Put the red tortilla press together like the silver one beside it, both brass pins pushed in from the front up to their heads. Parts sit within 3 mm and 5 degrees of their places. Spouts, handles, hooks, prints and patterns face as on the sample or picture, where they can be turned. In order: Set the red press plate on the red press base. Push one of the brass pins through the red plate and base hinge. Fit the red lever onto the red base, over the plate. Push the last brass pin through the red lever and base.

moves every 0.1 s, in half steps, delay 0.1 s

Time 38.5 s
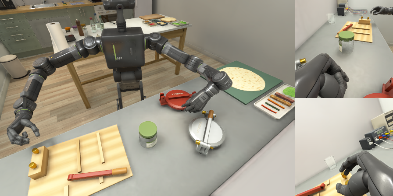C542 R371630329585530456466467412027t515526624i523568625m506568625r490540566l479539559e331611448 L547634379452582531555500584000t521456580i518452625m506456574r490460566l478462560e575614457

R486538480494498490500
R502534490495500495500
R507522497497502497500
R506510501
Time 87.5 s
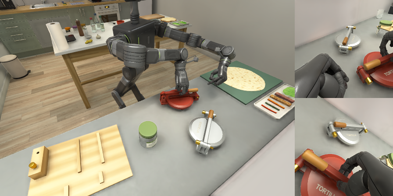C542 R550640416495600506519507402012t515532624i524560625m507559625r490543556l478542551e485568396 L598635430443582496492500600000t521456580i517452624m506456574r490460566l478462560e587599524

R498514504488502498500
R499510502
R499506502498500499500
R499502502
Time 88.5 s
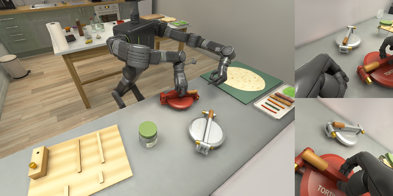C542 R550643416496600498518499402012t515532624i524560625m507559625r490543556l478542551e487569397 L598635430442582496492500600000t521456580i517452624m506456574r490460566l478462560e587599524

R497498501
hold
R496500503
hold
hold
hold
R499496502
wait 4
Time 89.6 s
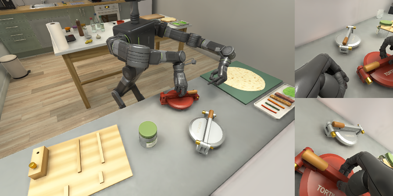C542 R550643416496600498518499402013t516532624i524560625m507559625r490543556l478542551e487569397 L598635430443582496492500600000t521456580i517452624m506456574r490460566l478462560e587599524

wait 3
R497498501t501517495i499493498m499490496
R499500502t500505499i500498500m500497499
Rt500499500i500501500m500501500
Rt500499500i500501500m500501500
Rt500498500i500502500m500502500
Rt500498500i500503500m500502500
R497500501t500496500i500505500m500506500r500499502l500499501
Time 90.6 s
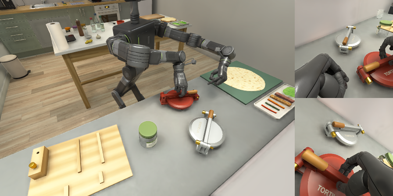C542 R550643416496600498518499402018t515529624i524562625m507562625r490543556l478542551e487570397 L598635431442582496492500600000t521456580i517452624m506456574r490460566l478462560e587599524

Rr500498504l500499504
Ri500503500m499504500r500497505l500499503
Rr500499506l501499505
hold
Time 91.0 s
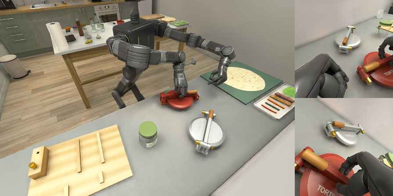C542 R550643416496600498518499402026t515526624i524566625m507567625r490540560l478540554e487570397 L598635430443582496492500600000t521456580i517452624m506456574r490460566l478462560e587599524

R499496502r500500504l500500503
Rl500500502
R499492502r500500502
R499490502
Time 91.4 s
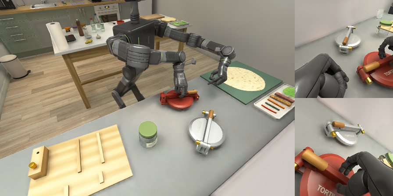C542 R550643416496600498518499402026t515526624i524567625m506567625r490540565l478540558e487570397 L598635430443582496492500600000t521456580i517452624m506456574r490460566l478462560e587599524

Rr500500501l501500501
hold
Rl500499501
Rl500499501
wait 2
R496498500
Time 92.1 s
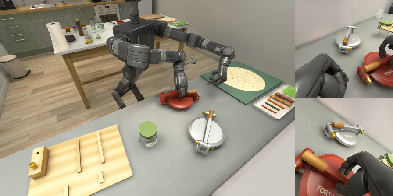C542 R550642416496600498518499402026t515526624i524567625m506567625r490540566l479539560e487569397 L598635430443582496492500600000t521456580i517452624m506456574r490460566l478462560e587599524

R496500500
hold
hold
R499496502
R499488502
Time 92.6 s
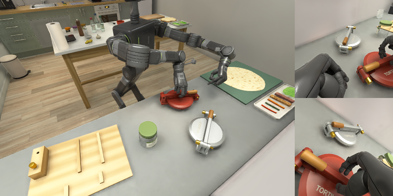C542 R549643415496600498518499402026t515526624i524567625m506567625r490540566l479539560e487569396 L598635430443582496492500600000t521456580i517452624m506456574r490460566l478462560e587599524

R499476502
R497466501
R497460501
R497464501
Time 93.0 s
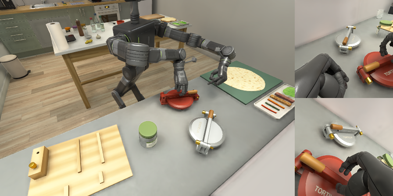C542 R549637415496600498518499402026t515526624i524567625m506567625r490540566l479539560e485566396 L598635430442582496492500600000t521456580i517452624m506456574r490460566l478462560e587599524

R499476502
R499488502
hold
hold
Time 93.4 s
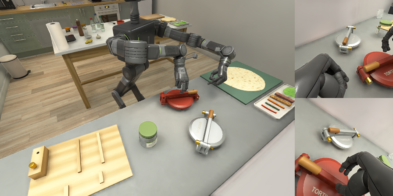C542 R550633415496600498518499402026t515526624i524567625m506567625r490540566l479539560e485564397 L598635431443582496492500600000t521456580i517452624m506456574r490460566l478462560e587599524

hold
B499497498
B495489492
B490478484
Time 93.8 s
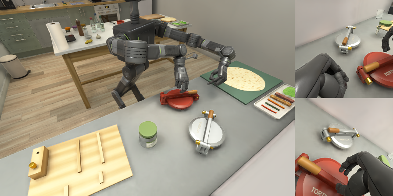C542 R548633414495600498517499402026t515526624i524567625m506567625r490540566l479539560e482564395 L597635429442581496493500600000t521456580i517452624m506456574r490460566l478462560e585599522

B485466476
B481457470
B477450464
R496498500 B474445461
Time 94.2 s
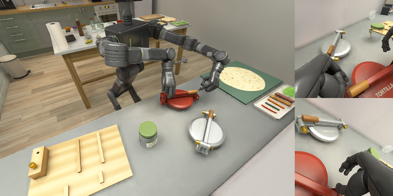C542 R520633398496600499509499400026t515526624i524567625m506567625r490540566l479539560e454564386 L570635409442582501502500600000t521456580i517452624m506456574r490460566l478462560e569599503

B473443459
B474445460
B476449462
B478454466
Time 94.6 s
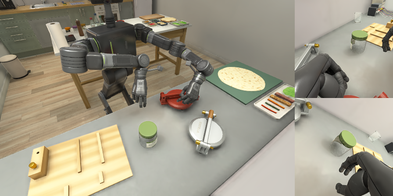C542 R482633382496600499496499400026t515526624i524567625m506567625r490540566l479539560e415564378 L533635386443582508514500599000t521456580i517452624m506456574r490460566l478462560e543599480

B482461472
B487471479
B492482487
hold
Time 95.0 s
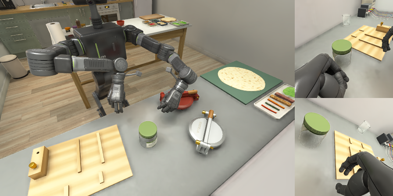C542 R461633375496600500490499401026t515526624i524567625m506567625r490540566l479539560e396564376 L512634376444582512520499598000t521456580i517452624m506456574r490460566l478462560e529599470

hold
hold
hold
hold
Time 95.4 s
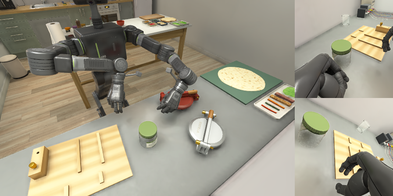C542 R462633375495600500490499401026t515526624i524567625m506567625r490540566l479539560e394564375 L513635376443581512520500598000t521456580i517452624m506456574r490460566l478462560e527599468

hold
hold
hold
hold
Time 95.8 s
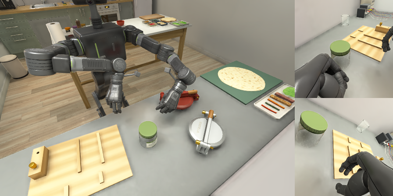C542 R460633375496600500490499401026t515526624i524567625m506567625r490540566l479539560e393564375 L511635375444582512521500598000t521456580i517452624m506456574r490460566l478462560e527599468

E503500
E520497
E544494
E560491
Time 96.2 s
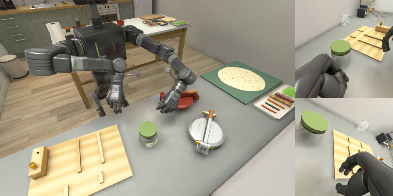C542 R461633375496600500490499401026t515526624i524567625m506567625r490540566l479539560e393564375 L512635376444582512521500598000t521456580i517452624m506456574r490460566l478462560e527599468

E557492
hold
hold
hold
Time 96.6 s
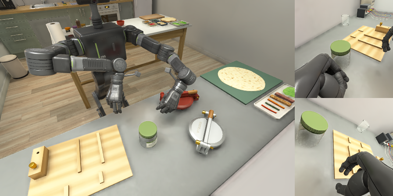C542 R461633375496600500490499401026t515526624i524567625m506567625r490540566l479539560e393564375 L512635376444582512521500598000t521456580i517452624m506456574r490460566l478462560e527599468

hold
hold
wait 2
R487496495498498495500
R471496482497498489500
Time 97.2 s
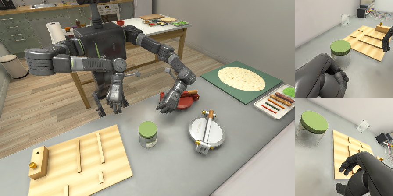C542 R460633375497600499490499400026t515526624i524567625m506567625r490540566l479539560e392564375 L512635376444582512521500598000t521456580i517452624m506456574r490460566l478462560e527599468

R448496466493496478500
R428494453491492470500
R415494443491490466500
R413494442490490463500
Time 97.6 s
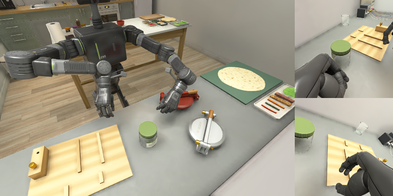C542 R449632366514599495494495400026t515526624i524567625m506567625r490540566l479539560e374566373 L512635376444582512521500598000t521456580i517452624m506456574r490460566l478462560e527599468

R413494442488490462500
R413496442489490465500
R413496442489490465500
R414496441490490463500
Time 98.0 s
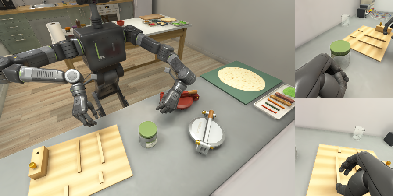C542 R429631351544589489500488401026t515526624i524567625m506567625r490540566l479539560e330580386 L511635375444582512521500598000t521456580i517452624m506456574r490460566l478462560e527599468

R416496442491490466500
R414496441493490467500
R415494439493490467500
R421494444493490467500
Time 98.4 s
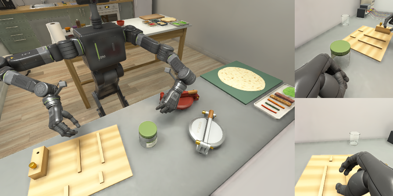C542 R411631337565575489504482402026t515526624i524567625m506567625r490540566l479539560e310588405 L511635376444582512521500598000t521456580i517452624m506456574r490460566l478462560e527599468

R445496462494494477500e478516538
R473496483498498487500
R489494492498498495500
R489496494498498495500
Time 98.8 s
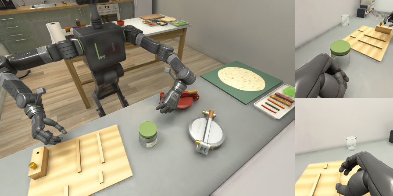C542 R403630332574567489505479402026t515526624i524567625m506567625r490540566l479539560e307590410 L511635375444582512521500598000t521456580i517452624m506456574r490460566l478462560e527599468

R488496493
R488498493500500496500
R488498493498498495500
R488498493498498495500
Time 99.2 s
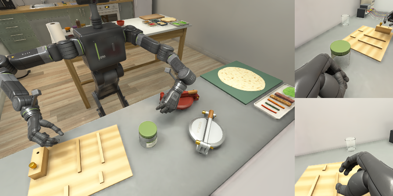C542 R400630329577563490505478403026t515526624i524567625m506567625r490540566l479539560e307589411 L511635376444582512521500598000t521456580i517452624m506456574r490460566l478462560e527599468

R486496492498498495500
R486496492498498495500
R485496494500500496500
R488496493500500496500e504470493 Le498502499
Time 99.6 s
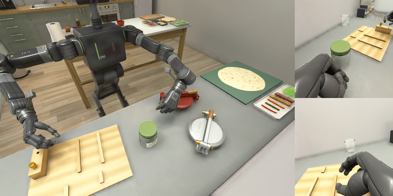C542 R397630327579560490505477403026t515526624i524567625m506567625r490540566l479539560e307586411 L511635375444582512521500598000t521456580i517452624m506456574r490460566l478462560e527599468

R485496490498498495500e508464489 Le498502499
R483500489498498492500e511466488
R482500488498498490500e511476488
R480498487498498492500e507488490
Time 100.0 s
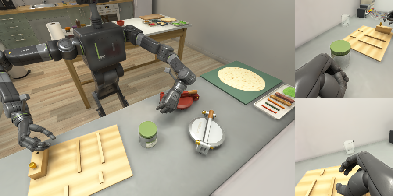C542 R394629324582556490505476403026t515526624i524567625m506567625r490540566l479539560e308580409 L511635376444582512521500598000t521456580i517452624m506456574r490460566l478462560e527599468

R479498489498496492500e503500495
R478494486498496492500e506500492
R480498487499498493500
R477502488500498491500
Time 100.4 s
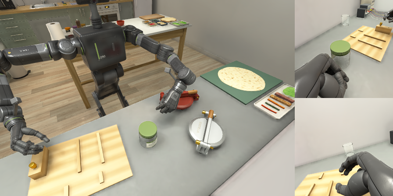C542 R389629321585551492506474404026t515526624i524567625m506567625r490540566l479539560e309579407 L511635376444582512521500598000t521456580i517452624m506456574r490460566l478462560e527599468

R457494470496496482500
R433498451494492472500
R431506447494492469500
R445518455494492472500
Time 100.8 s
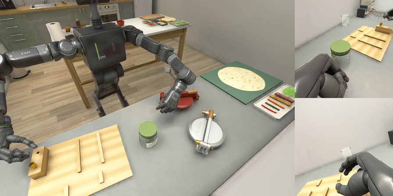C542 R377629311594535495506470405026t515526624i524567625m506567625r490540566l479539560e313585402 L511635376444582512521500598000t521456580i517452624m506456574r490460566l478462560e527600468

R469528470493494478500
R491538484494496486500
R506534494498500492500e526534480
R509524500
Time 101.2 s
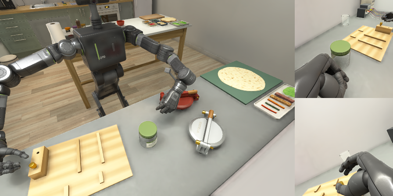C542 R373636306597524497506466406026t515526624i524567625m506567625r490540566l479539560e318595397 L511635375444582512521500598000t521456580i517452624m506456574r490460566l478462560e527600468

R505508503498500499500
R501504503
hold
hold
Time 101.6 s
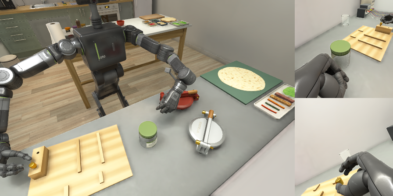C542 R374638306597523497505466406026t515526624i524567625m506567625r490540566l479539560e320598395 L511635376444582512521500598000t521456580i517452624m506456574r490460566l478462560e527600468

R503496504
hold
hold
R504498502
R510500503
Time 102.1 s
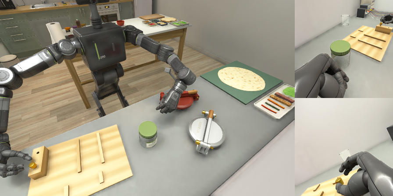C542 R375638306597523497505466406026t515526624i524567625m506567625r490540566l479539560e321598395 L511635376444582512521500598000t521456580i517452624m506456574r490460566l478462560e527599468

R516502504
R520504504
R521504502
R519504503
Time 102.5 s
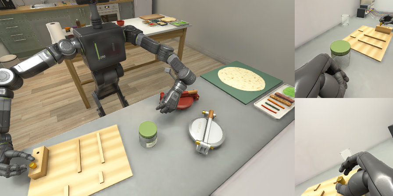C542 R378640306597523497505466406026t515526624i524567625m506567625r490540566l479539560e321599394 L511635375444582512521500598000t521456580i517452624m506456574r490460566l478462560e527599468

R514502503
R508500502
hold
hold
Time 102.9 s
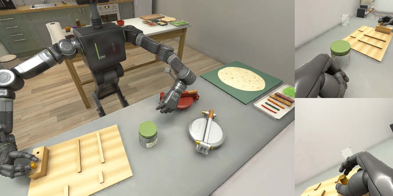C542 R381641306597523497505466406026t515526624i524567625m506567625r490540566l479539560e322600394 L511635375444582512521500598000t521456580i517452624m506456574r490460566l478462560e527599468

Rt500502500i499498500m500499500
Rt500505500i499495500m500496500
hold
Rt499505500i500495500m500496500
Rt499504500i500495500m500496500
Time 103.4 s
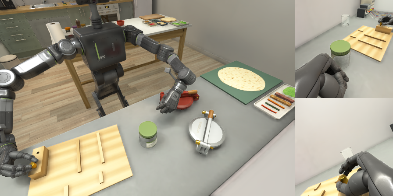C542 R381641306597523497505466406018t516530624i523562625m506564625r490540566l479539560e322600394 L511635375444582512521500598000t521456580i517452624m506456574r490460566l478462560e527599468

Rt500504500i500495500m500496500
Rt500499500i500495500m500501500
Ri500495500m500501500
Ri500495500
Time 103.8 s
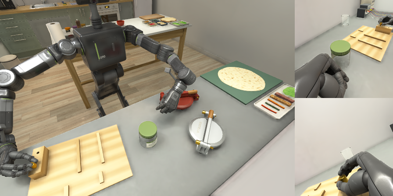C542 R381641306597523497505466406014t515531625i524556626m506563626r490540566l479539560e322600394 L511635375444582512521500598000t521456580i517452624m506456574r490460566l478462560e527599468

Rt500502500i500496500m500499500
Rt500507499i500498499m500497499r500500499l500500499
Rt500508498r500500497l501500497
Rt500508498i499498499m500497499
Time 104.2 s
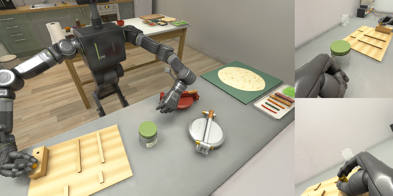C542 R381641306597523497505466406011t515533625i524553625m506563625r490540565l479539559e322600394 L511635376444582512521500598000t521456580i517452624m506456574r490460566l478462560e527599468

Rt500508498i499498499m500496499r500500497l501501497
Rt500508498i499497499m500495498r500500497l501500497
Rl501500498
Rt500509498i499496499m499493498r500500497l500500498
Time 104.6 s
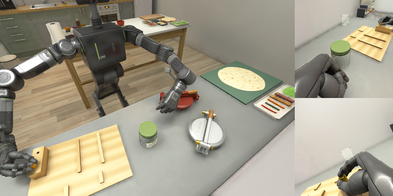C542 R381641306597523497505466406009t515533624i523553625m507563625r490540561l479539555e322600394 L511635376444582512521500598000t521456580i517452624m506456574r490460566l478462560e527599468

Rr500500497l500500498
hold
R502496505r500501497l500501498
hold
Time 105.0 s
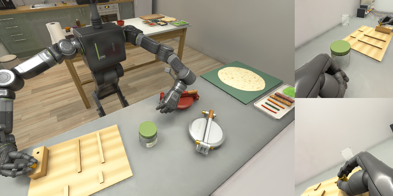C542 R381641306597523497505466406009t515533625i523552625m506562626r490540558l479539553e322599394 L511635375444582512521500598000t521456580i517452624m506456574r490460566l478462560e527599468

R503496504
hold
Rt501509497i500498499m500494497r500501499l500501499
hold
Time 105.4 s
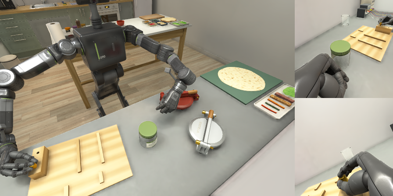C542 R381641306597523497505466406009t515534625i523552625m506562626r490541557l479541552e322599394 L511635375444582512521500598000t521456580i517452624m506456574r490460566l478462560e527599468

R500494504 L502498505
R500486504r499502499l500501500 L508498511
R500474504 L517498518503500499500
R501458503 L527498530505500498500
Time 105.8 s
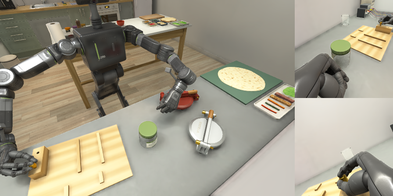C542 R381639306597523497505466406009t515534624i523552625m506562625r490543556l478542551e321599394 L513635377444582512521499598000t521456580i517452624m506456574r490460566l478462560e528600469

R501446503 L537498538507498499500
R500440504t500510497i499498499m500493497 L541500542510498498500
R504442509t500511497i499497499m500492497 L541500542508500498500
R514452516496498503500t500513496 L541498542508500498500
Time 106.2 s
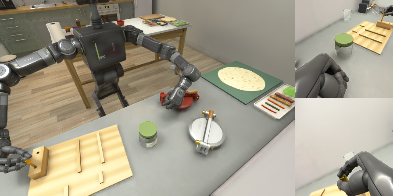C542 R381627307597523497505466406008t515534624i523552625m506562625r490543556l478542551e317592397 L522635385445582517520492598000t521456580i517452624m506456574r490460566l478462560e532599474

R527464530491494504500 L541498542508498498500e517488518
R548480550485488508500 L542500540508498498500e515486519
R565494566481484510500m500491496 L543500543509500500500
R573500575480484512500 L543500543509500500500
